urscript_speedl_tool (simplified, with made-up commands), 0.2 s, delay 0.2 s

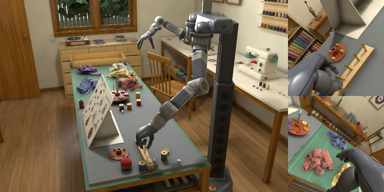R 11 523 2204, 0 100 0, -98 0 -19, 96, tips 15 -12 123, 21 106 124, 4 106 125, -13 107 122, -28 104 102. L -8 765 1158, 0 100 0, 100 0 -8, 8, tips 15 -30 124, 16 -63 125, 7 -43 74, -10 -40 66, -21 -39 60. Base. Camera 841, -1 39 92, 100 2 0

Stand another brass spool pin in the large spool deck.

right: speedl(in_tool([0.000, 0.000, 0.000, 0.00, 0.00, 0.00]), a=5)
right: rq_move(0)
right: set_thumb([0.000, 0.000, 0.000])
right: set_index([0.000, 0.000, 0.000])
right: set_middle([0.000, 0.000, 0.000])
right: set_ring([0.000, 0.000, 0.000])
right: set_little([0.000, 0.000, 0.000])
left: speedl(in_tool([-0.003, 0.002, -0.001, 0.00, 0.00, 0.00]), a=5)
left: rq_move(232)
left: set_thumb([0.000, 0.000, 0.000])
left: set_index([0.000, 0.000, 0.000])
left: set_middle([0.000, 0.000, 0.000])
left: set_ring([0.000, 0.000, 0.000])
left: set_little([0.000, 0.000, 0.000])
set_base([0.000, 0.000, 0.00])
